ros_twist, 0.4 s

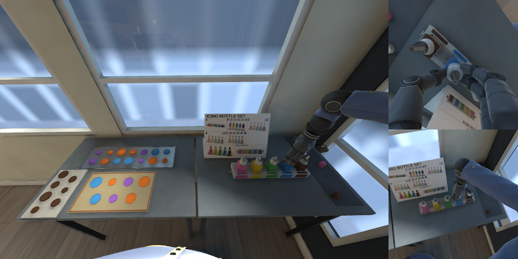R 683 -417 921, 0 -1 -100, -79 61 0, 23, tips 0 -22 175, 15 23 177, -15 24 177. Base. Camera 138 11 1527, 73 17 -66, 23 -97 -1

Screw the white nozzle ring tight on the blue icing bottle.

twist: {linear: {x: -0.004, y: 0.000, z: 0.000}, angular: {x: 0.00, y: 0.00, z: -1.78}}
gripper: {position: 0.009}
thumb: {thumb_x: 0.000, thumb_y: -0.003, thumb_z: 0.003}
index: {index_x: 0.000, index_y: 0.000, index_z: 0.000}
middle: {middle_x: 0.000, middle_y: 0.000, middle_z: 0.000}
cmd_vel: {linear: {x: 0.000, y: 0.000}, angular: {z: 0.000}}
